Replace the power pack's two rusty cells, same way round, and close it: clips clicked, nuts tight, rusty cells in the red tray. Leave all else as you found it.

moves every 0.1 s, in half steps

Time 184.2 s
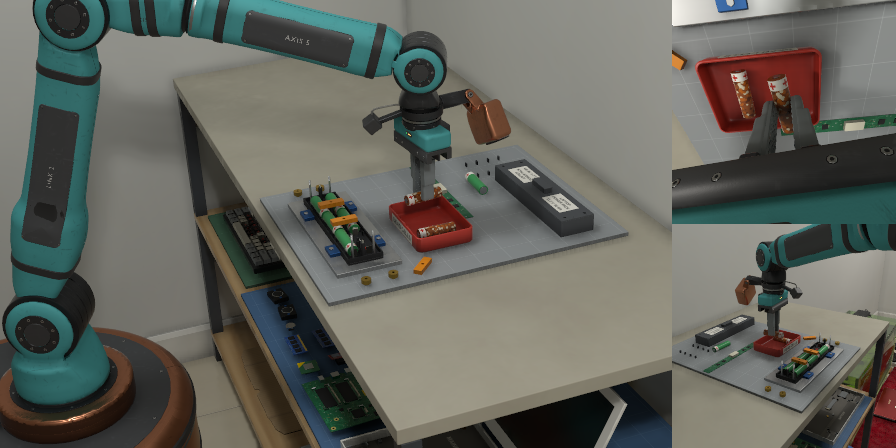C528 R522710673499600501456499590017

R498558501499520498500
R500550500
R498532501
hold
hold
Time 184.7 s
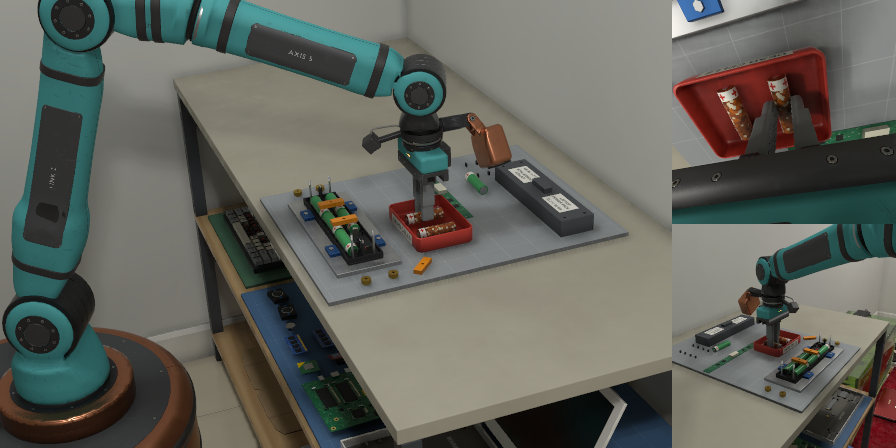C528 R522719673500600500469500595017

hold
hold
R497498500500500500510
R497496500500500500509
hold
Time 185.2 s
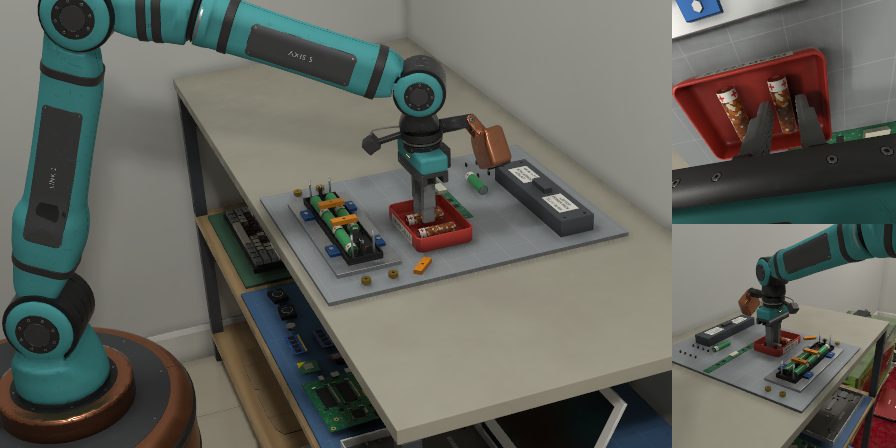C528 R522720673500600500469500595026

hold
R498492501
R498478501
R498464501
R500458503500502500500
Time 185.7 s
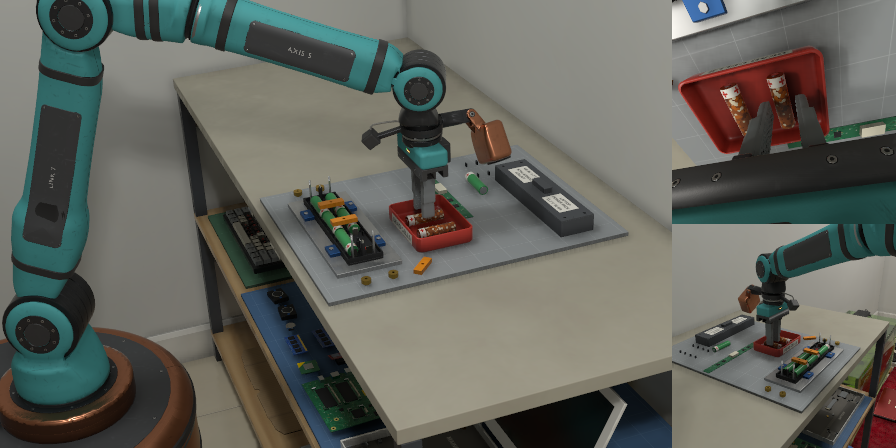C528 R522717673500600500469500595026

R506462508500512500511
R520474528500540500500
R539486551498570501500
R557494577498598501500
R570498595498614501500
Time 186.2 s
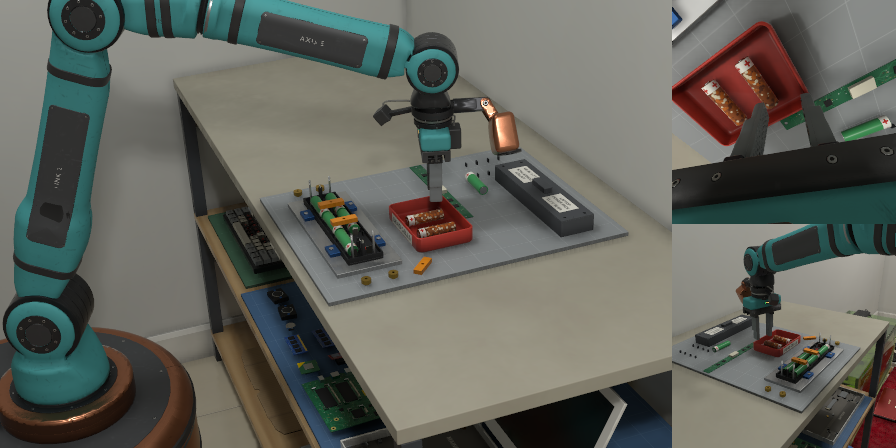C528 R529713681499600500507500600037

R578498606499624498500
R582498611499630498500
R578498606499632498500
R569502593500634500500
R550514570502618499500
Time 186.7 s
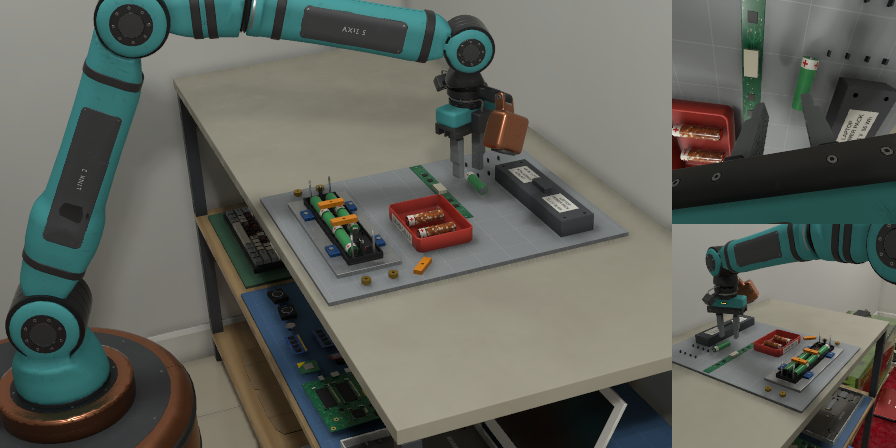C528 R545713702500600500583500556037

R530530542502588499500
R512540521502552499500
R505540507500524500500
R498532501
hold
